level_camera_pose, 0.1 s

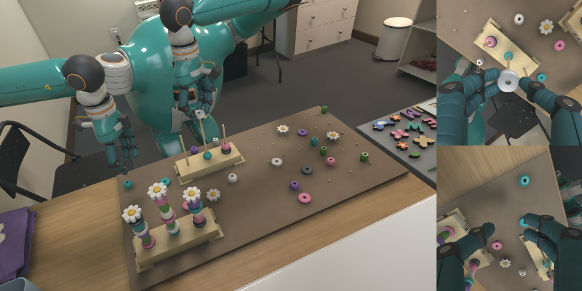R -280 426 466, 0 100 1, 1 -1 100, 38, tips 0 -28 146, 12 27 147, -12 27 147. L -96 367 567, 1 100 0, -52 0 -85, 25, tips 0 21 146, 12 -20 147, -12 -21 146. Base. Camera 581, -8 65 75, 99 12 0
R430606366500600501501499600038t500500500i500500500m500500500 L476592392501600500448500415025t500500500i500500500m500500500 B500500500

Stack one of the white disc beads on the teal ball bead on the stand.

R430606367500600501501499600038 L476595392501600500448500415010t500496499i500503499m500503499
